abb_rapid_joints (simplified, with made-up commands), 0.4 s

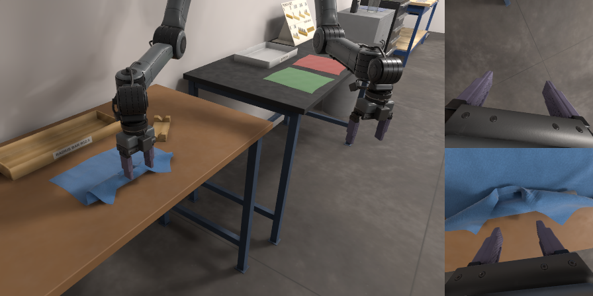R joints 24 15 26 58 -30 -85 -37, 515 -491 933, 0 0 -100, -60 80 0, 64. L joints 28 -3 -5 68 -1 -96 7, 585 184 999, 0 0 -100, 0 100 0, 94. Torso joints 641. Camera 1323 -497 1489, -81 25 -52, 27 96 4
T_ROB_R: MoveAbsJ [23.6,15.4,26.0,58.2,-29.7,-85.5,-37.2], v10, fine, tool0;
T_ROB_R: g_MoveTo 63.5;
T_ROB_L: MoveAbsJ [27.8,-3.0,-5.5,68.4,-1.1,-96.3,7.4], v10, fine, tool0;
T_ROB_L: g_MoveTo 94.0;
Set_torso [640.9];

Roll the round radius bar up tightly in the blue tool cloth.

T_ROB_R: MoveAbsJ [23.7,15.8,25.5,56.7,-29.6,-84.1,-37.7], v20, fine, tool0;
